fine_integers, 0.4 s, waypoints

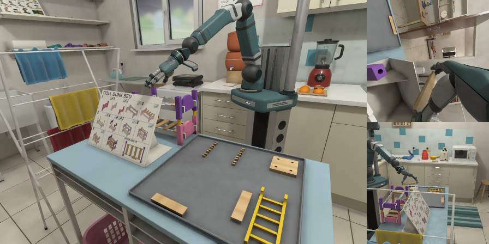R 660 96 307, 50 -35 -79, 69 71 13, 96, tips 10 -16 118, 24 122 115, 4 114 121. Base. Camera 850 930 462, -32 -87 -37, -93 36 -4
66049,9554,30670,9889,22871,-1675,9600,1035,-1570,11792,2388,12244,11496,444,11443,12076,0,0,0

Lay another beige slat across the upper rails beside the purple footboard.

66290,-475,28549,9794,21476,-3093,9600,935,-1170,11892,2402,12299,11469,406,10619,12260,2,2,-10
